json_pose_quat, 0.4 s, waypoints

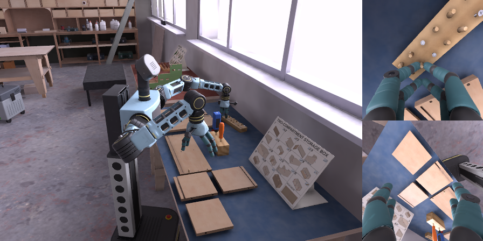R 381 -361 1154, 9 6 -99, -94 35 -7, 112, tips 19 -66 131, 19 66 131, -19 66 131, -19 -66 131. L 502 556 897, 0 0 -100, -20 -98 0, 3, tips 18 8 131, 19 -11 132, -19 -7 131, -19 6 131. Base. Camera 446 -1306 1735, -13 89 -43, 99 14 -1
{"right": {"position": [0.381, -0.361, 1.154], "rotation": [0.054, -0.572, 0.818, -0.002], "gripper": 0.112, "thumb": [0.019, -0.066, 0.131], "index": [0.019, 0.066, 0.131], "middle": [-0.019, 0.066, 0.131], "ring": [-0.019, -0.066, 0.131]}, "left": {"position": [0.502, 0.556, 0.897], "rotation": [0.002, 0.995, -0.100, 0.001], "gripper": 0.003, "thumb": [0.018, 0.008, 0.131], "index": [0.019, -0.011, 0.132], "middle": [-0.019, -0.007, 0.131], "ring": [-0.019, 0.006, 0.131]}, "base": [0.000, 0.000, 0.000]}

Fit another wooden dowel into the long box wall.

{"right": {"position": [0.382, -0.362, 1.154], "rotation": [0.057, -0.572, 0.818, -0.001]}, "left": {"position": [0.502, 0.556, 0.896], "rotation": [-0.003, 0.994, -0.105, 0.004], "gripper": 0.000, "thumb": [0.018, 0.002, 0.129], "index": [0.019, -0.002, 0.129], "middle": [-0.019, -0.002, 0.128], "ring": [-0.019, 0.000, 0.128]}}
